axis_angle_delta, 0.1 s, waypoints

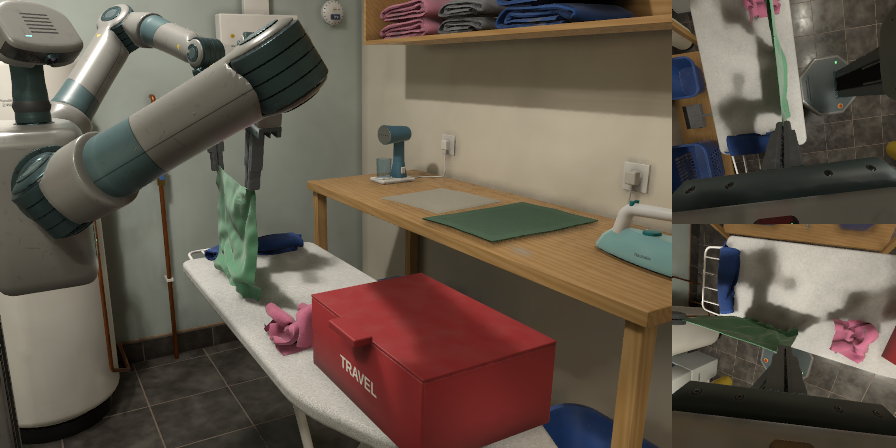R 430 -126 1144, -1 26 -96, 8 -96 -26, 2. L 431 123 1144, 0 -14 -99, -100 0 0, 2. Base. Camera 38 -1261 1369, 44 86 -25, 89 -46 -2

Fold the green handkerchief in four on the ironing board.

right position: 1.4 0.0 -1.3; rotation: 0.99 -0.14 -0.02 4.4; gripper: 0.0
left position: 1.4 0.0 -1.3; rotation: -0.18 -0.72 0.67 0.7; gripper: 0.0
base: 0.0 0.0 0.0
